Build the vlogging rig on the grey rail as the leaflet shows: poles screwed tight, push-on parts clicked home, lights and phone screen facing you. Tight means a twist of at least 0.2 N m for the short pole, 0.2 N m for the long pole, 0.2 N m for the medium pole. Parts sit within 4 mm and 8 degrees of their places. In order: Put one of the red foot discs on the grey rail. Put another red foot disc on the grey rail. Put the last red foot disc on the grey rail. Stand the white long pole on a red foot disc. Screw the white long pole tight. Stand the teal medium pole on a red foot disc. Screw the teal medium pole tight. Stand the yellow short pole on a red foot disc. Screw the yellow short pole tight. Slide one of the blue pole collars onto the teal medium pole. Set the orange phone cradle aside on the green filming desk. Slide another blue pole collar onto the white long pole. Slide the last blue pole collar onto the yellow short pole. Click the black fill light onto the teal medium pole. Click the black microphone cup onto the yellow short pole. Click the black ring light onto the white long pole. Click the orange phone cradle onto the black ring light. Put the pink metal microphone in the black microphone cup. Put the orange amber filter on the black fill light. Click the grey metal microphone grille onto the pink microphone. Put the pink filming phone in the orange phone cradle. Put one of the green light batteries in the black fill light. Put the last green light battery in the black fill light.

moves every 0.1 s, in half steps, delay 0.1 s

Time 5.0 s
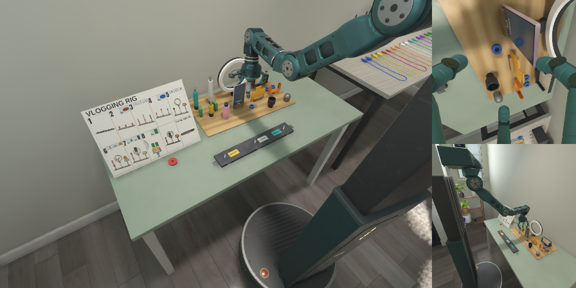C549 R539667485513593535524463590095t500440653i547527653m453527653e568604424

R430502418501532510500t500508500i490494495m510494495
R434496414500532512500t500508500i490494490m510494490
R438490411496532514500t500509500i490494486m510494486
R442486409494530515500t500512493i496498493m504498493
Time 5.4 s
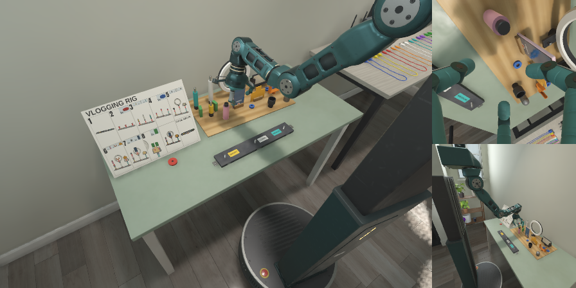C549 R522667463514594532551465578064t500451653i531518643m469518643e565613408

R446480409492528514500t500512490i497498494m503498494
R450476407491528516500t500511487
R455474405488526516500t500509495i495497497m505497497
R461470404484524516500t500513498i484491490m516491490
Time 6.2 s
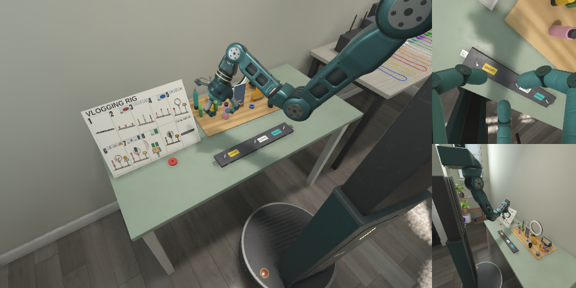C549 R503655424502599512581492558045t500468639i526515636m475515636e567619393

R485480450488510509500t500500499m498501501
R493490475
R500498493497502501500
hold
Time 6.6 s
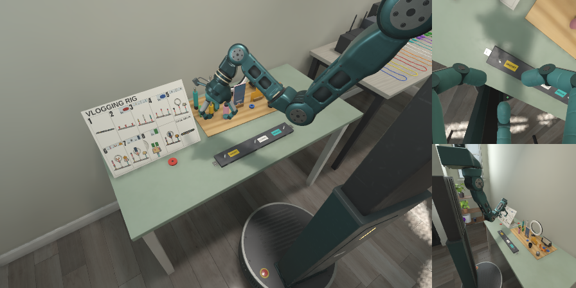C549 R501651414497600505585500553049t500467637i528516637m472516637e568621389

R499500502
hold
R500506500e499506502
R500516500e500516500
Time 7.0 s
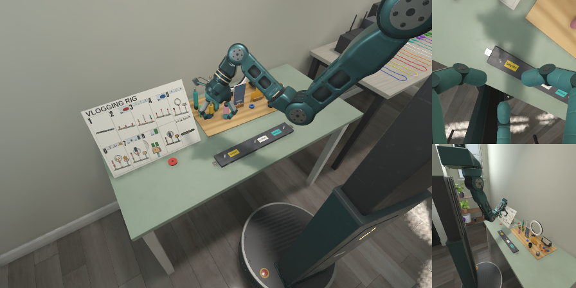C549 R500651415497600505585500553049t500467637i528516637m472516637e568621389

R500528500e500528500
R500538500e500538500
R500548500e503544499
R500552500e503544499
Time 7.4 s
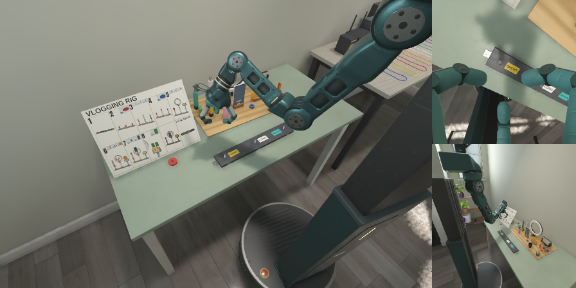C549 R501658415497600505585500553049t500467637i528516637m472516637e568626389

R500546500e503542499
R502540501e500540500
R500538500e500540500
R500540500e500540500
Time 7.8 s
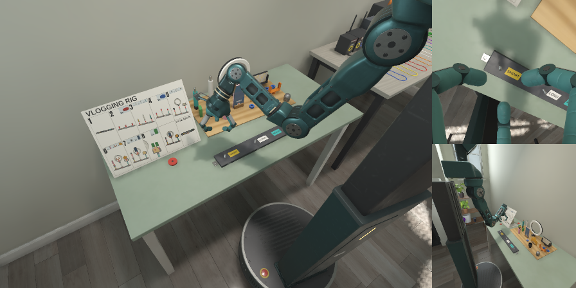C549 R501669415497600505585500553049t500467637i528516637m472516637e569636389

R500538500e500540500
R500540500e500540500
R500542500e500540500
R500542500e500540500
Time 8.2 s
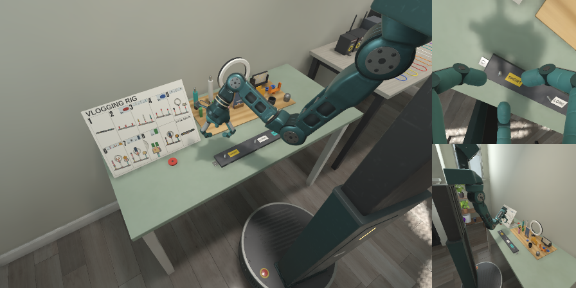C549 R500678415497600505585500553049t500467637i528516637m472516637e569645389

R500540500e500540500
R500538500e499540502
R500538500e499540502
R500538500e500540500
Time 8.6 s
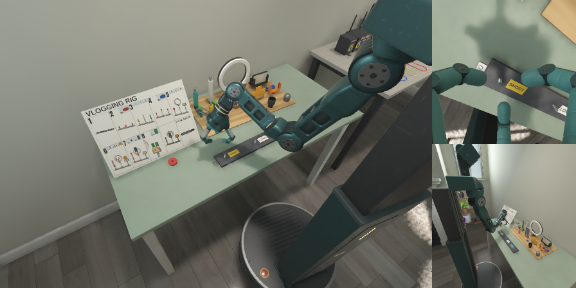C549 R500687415497600505585500553049t500467637i528516637m472516637e569654389

R500538500e500540500
R500536500e499540502
R500530500e496540502
R500520500e496530502
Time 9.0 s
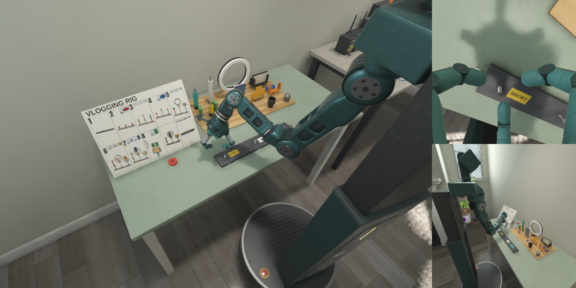C549 R501695415497600505585500553049t500467637i528516637m472516637e568663389

R500510500
hold
hold
hold
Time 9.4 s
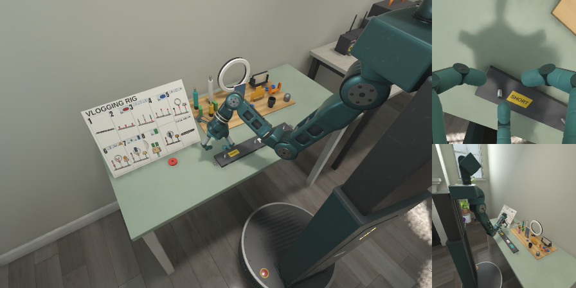C549 R500696415497600505585500553049t500467637i528516637m472516637e568666389

hold
R478502494500504500500
R450502487500510500500
R423502481500518500500
R405504477499522502500
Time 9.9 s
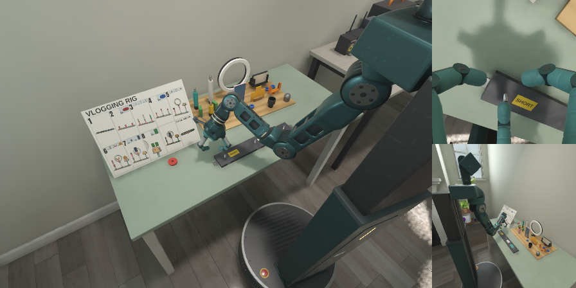C549 R495697413497600505587500550049t500467637i528516637m472516637e565665389

R395504474501524503500
R394504471501524503500
R394506471500524504500
R396510472500524504500
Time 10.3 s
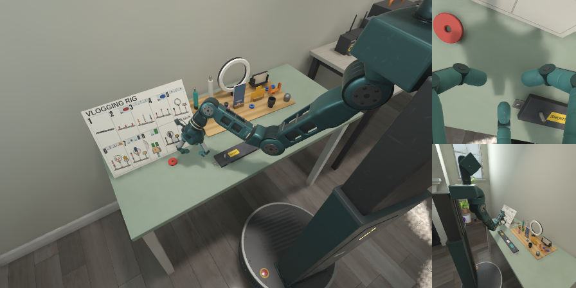C549 R473698408498600505594500534049t500467637i528516637m472516637e551658389

R407518477502522504500
R426528480502518504500
R456534488500512504500
R482532499
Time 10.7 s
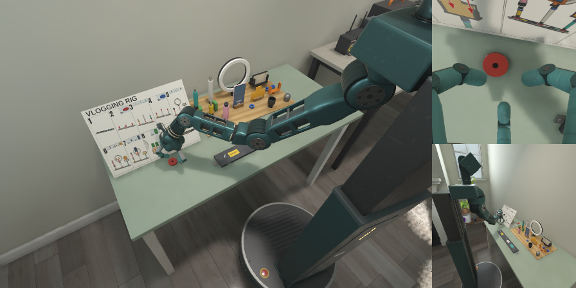C549 R453702402498600506598501518049t500467637i528516637m472516637e536648387

R496520502
hold
hold
hold
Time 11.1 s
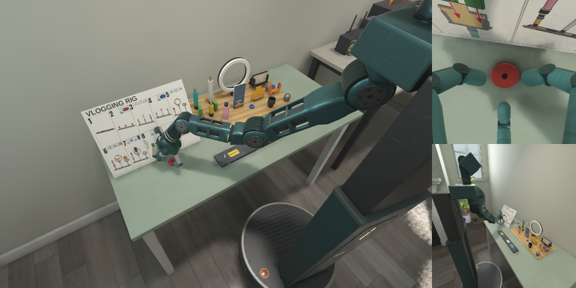C549 R451706402496600505599503516049t500467637i528516637m472516637e535646387

R498512503502504501500
R497524505503508502500
R498522503
R499516502
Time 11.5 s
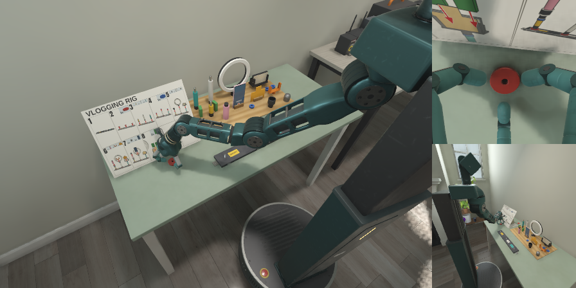C549 R450709403496600507599504513049t500467637i528516637m472516637e535646386

R499512502
R499512502
hold
hold
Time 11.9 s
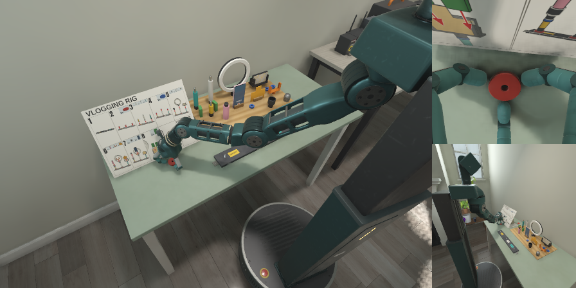C549 R450712403496600507599504513049t500467637i528516637m472516637e534646386

Rt500503499i497499500m502499500
Rt500505499i495497500m504498500
Ri496498500
Rt500504500i495497500m505497500
Rt500506500i495497500m505497500
